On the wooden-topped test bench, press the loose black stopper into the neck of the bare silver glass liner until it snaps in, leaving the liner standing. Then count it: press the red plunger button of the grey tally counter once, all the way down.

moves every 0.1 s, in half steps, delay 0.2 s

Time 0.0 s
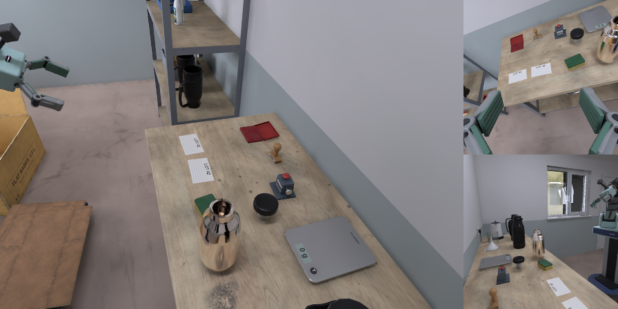C539 R412576399578554532521526406096e355555361

hold
B505500500
B516500500
B532500500
B546500500
B556500500
B558500500
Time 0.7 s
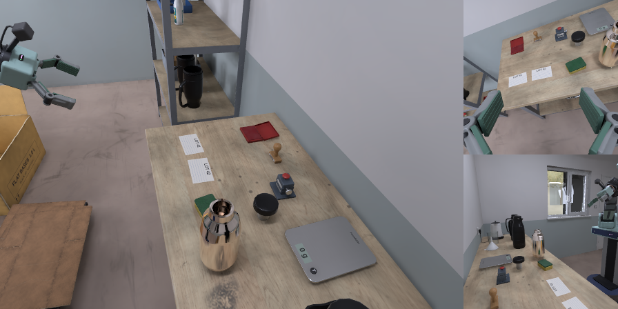C539 R419576402578554532521526406096e361555363

B555500500
B546500500
B533500500
B516500500
hold
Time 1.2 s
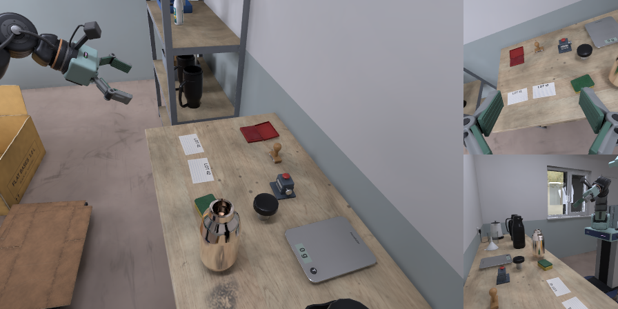C539 R447576410578554532521526406096e388555372

hold
hold
hold
hold
R517514497505510507500
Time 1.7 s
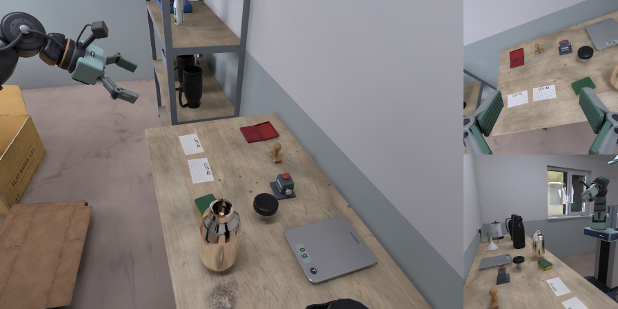C539 R448576411578554532521526406096e391555373

R534530492511520516500
R557548490520534526500
R566558485525544529500
R572562484531552530500
R572562484533556530500
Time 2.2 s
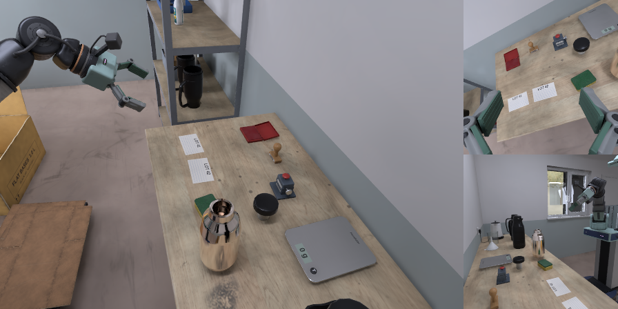C539 R454582410576559527505535406096e397557375

R570558486536556527500
R566556485538558525500
R563556487539558521500
R561554487539560519500
R559552488538560517500
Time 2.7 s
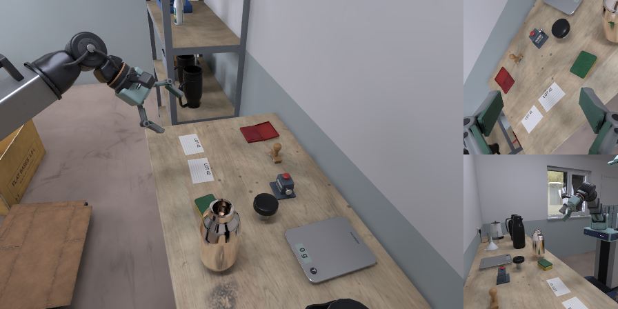C539 R470595406570570513459554426096e414562380

R557550488538560515500
R555550489540560513500
R555550489541562511500
R553548489539562509500
R553548489539562507500
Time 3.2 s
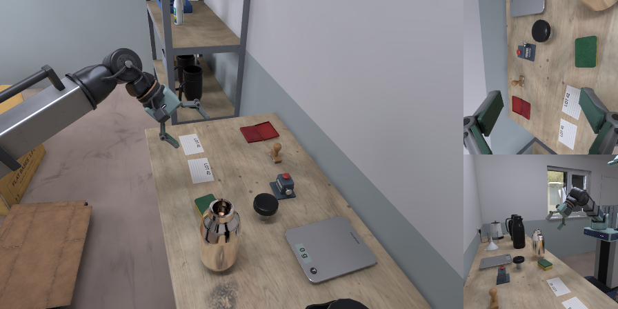C539 R483606404565576504428563471096e428569383

R555548489540562505500
R555550487540562503500
R555552489540562503500
R555550489538562501500
R555552489540560501500
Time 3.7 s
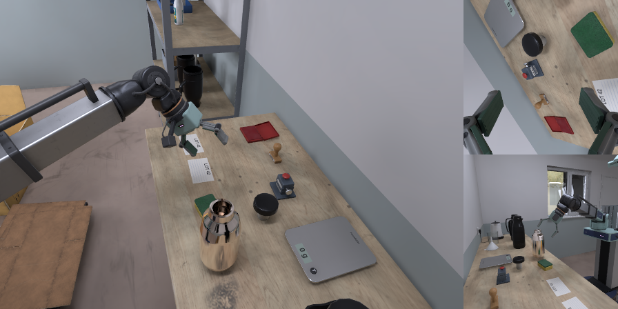C539 R495617402561579497424560526096e442576385

R554552491538560501500
R555554489541562499500
R557554490539562499500
R557554490541562497500
R557556490541560497500
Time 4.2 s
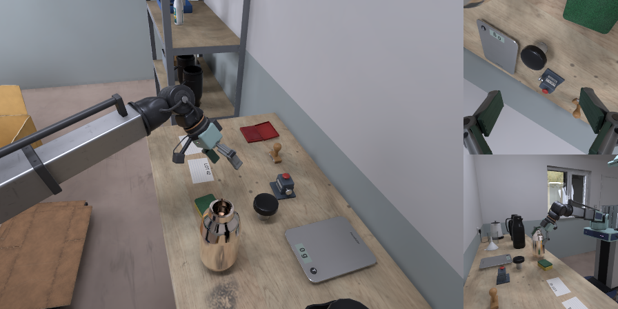C539 R507629399558581493448544573096e454585386

R559558488541562495500
R559558488540560495500
R557558490538558495500
R553552489535552496500
R544542492527540497500
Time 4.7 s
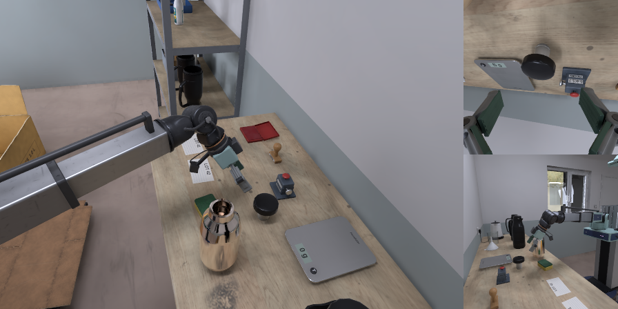C539 R520642397557582492490517598096e467596386

R531530495521528498500
R517516497511516498500
hold
R502502498
hold
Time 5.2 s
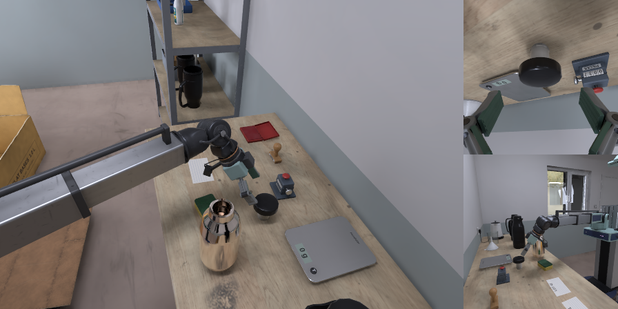C539 R528649396557582491515500599096e476603385

hold
R510514500
R521530498
R533546496
R538554493
R538554493
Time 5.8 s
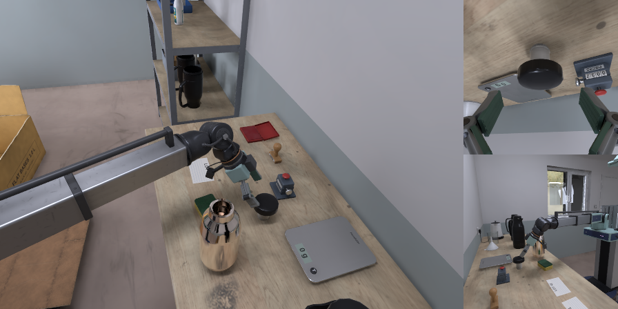C539 R530652395557582491515500599096e477605385

R536552494
R529544497
R523532498
R513518498
R507508497
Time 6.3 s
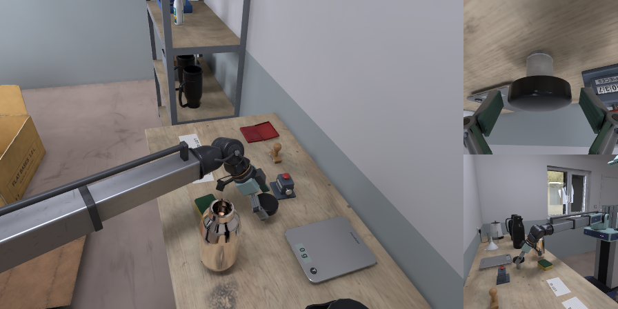C539 R538663394557582491515500599096e485615384

hold
hold
hold
R500500500500500500460
R500500500500500500460
R500500500500500500460
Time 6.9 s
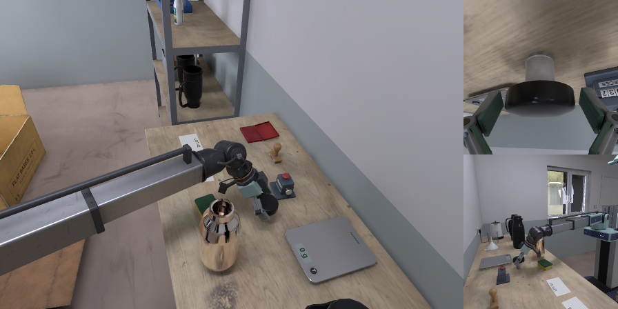C539 R539665394557582491515500599096e487617384

R500500500500500500460
R500502500500500500490
R500502500500500500490
R500498500500500500490
R500476500500496500500
R498450500500494500500
R491414492500490500500
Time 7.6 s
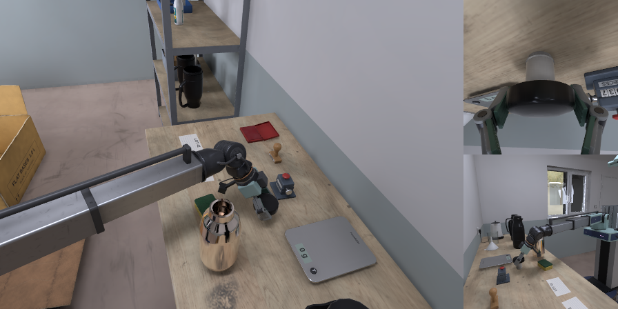C539 R539665394557582491515500599075e486617384

R484392485500488500500
R476378473500486500500
R468376466500484500500
R459378456500482500500
R454382453500480500500
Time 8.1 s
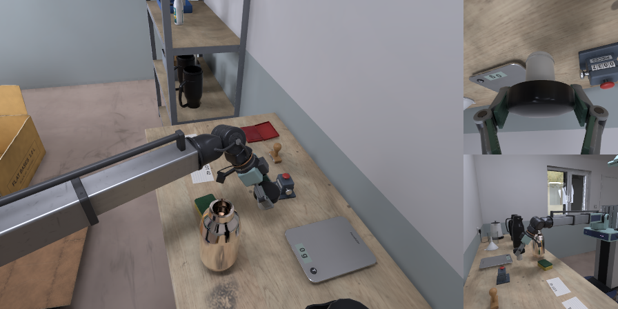C539 R537647392557582495508500600075e484602380

R451386446500480500500
R447390444500480500500
R444394439500480500500
R438400436500478500500
R432412427500478500500
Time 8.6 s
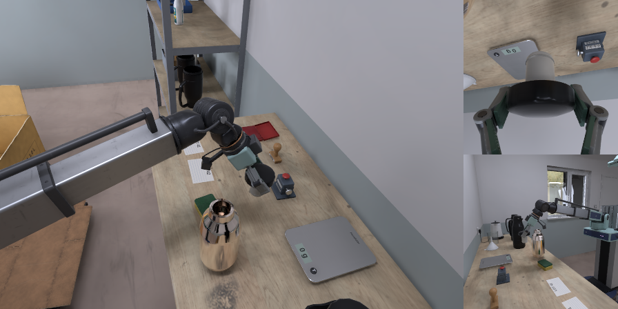C539 R527621381557582504493500600075e474579365

R427428420500478500500
R423458419500480500500
R426486424500484500500
R442512439500488500500
R459520458500492500500
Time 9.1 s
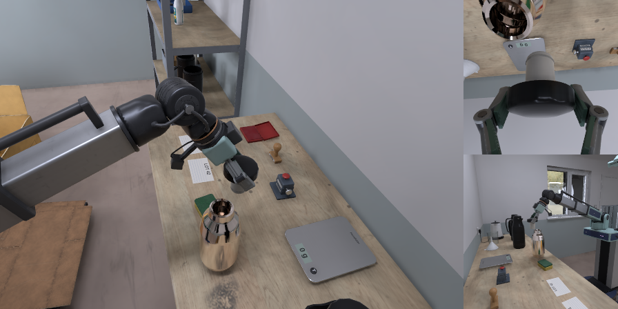C539 R512603365556582513477500597075e459563345

R480516478
hold
hold
hold
R504504501
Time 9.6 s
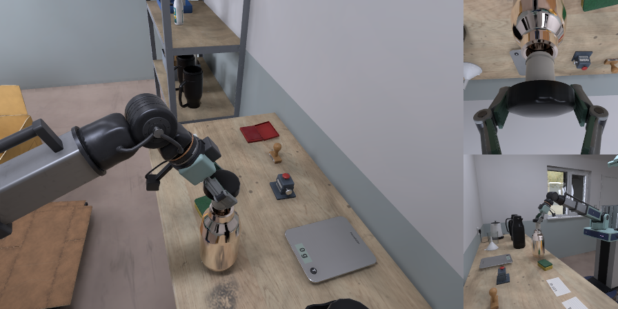C539 R503605356555582517471500596075e451566335

R506510499
R506516499
R504520501
R500522500
R500526500
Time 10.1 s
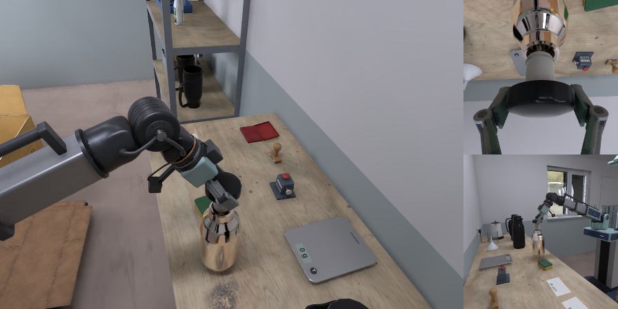C539 R504607356555582517471500596075e452567335

R500526500
R500526500
R502524502
R504522503
R506526503
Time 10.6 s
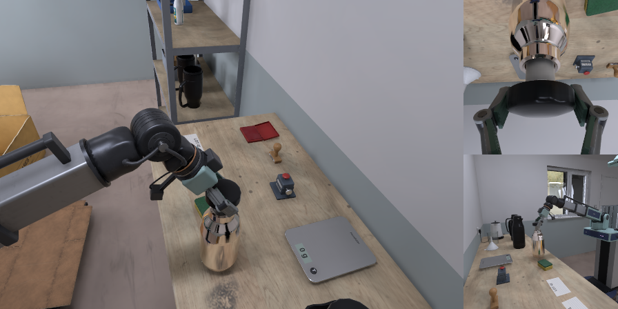C539 R504613356555582517471500596075e452572335

R506532501
hold
hold
hold
R504520501
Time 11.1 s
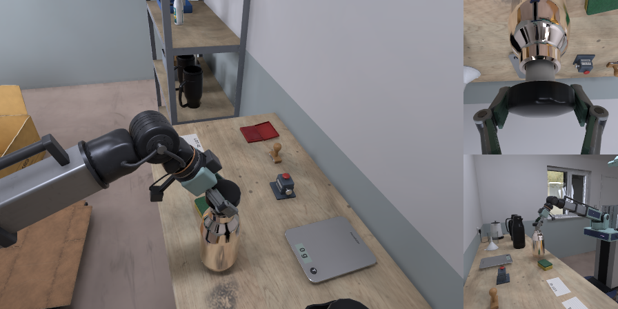C539 R504613356556581517471500596075e452573335

R502508500
R500500500
R498494500
R498492498
hold
R500494500
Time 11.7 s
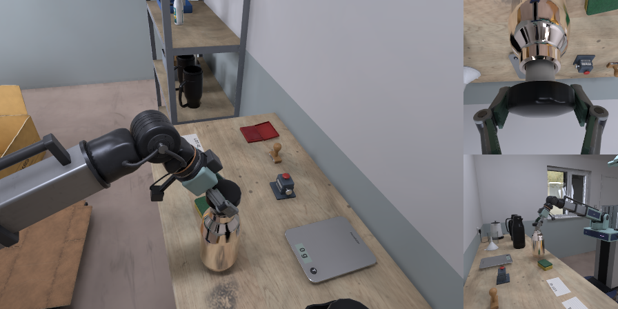C539 R504613356556581517471500596075e451573335

hold
hold
hold
hold
R500504500
R500508500
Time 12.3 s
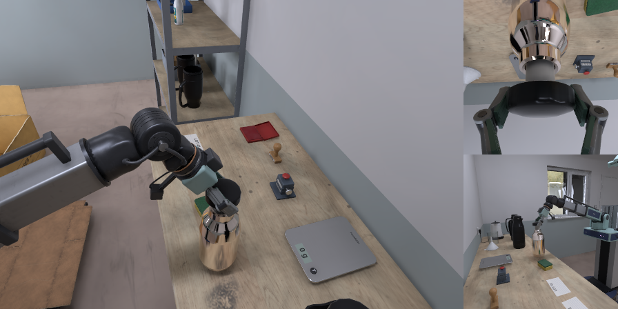C539 R504612356555582517471500596075e452572335

R500508500
R500504500500500500521
hold
hold
hold
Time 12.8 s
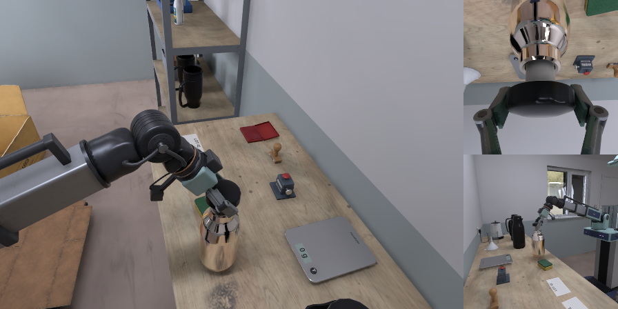C539 R504613356555582517471500596075e452573335

hold
hold
hold
hold
hold
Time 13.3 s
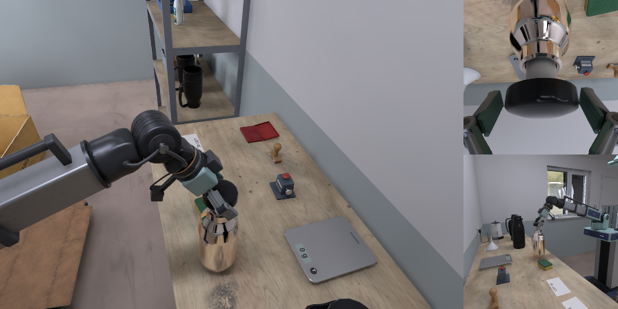C539 R504613356555582517471500596096e452573335

hold
hold
hold
R498476500
R499450504
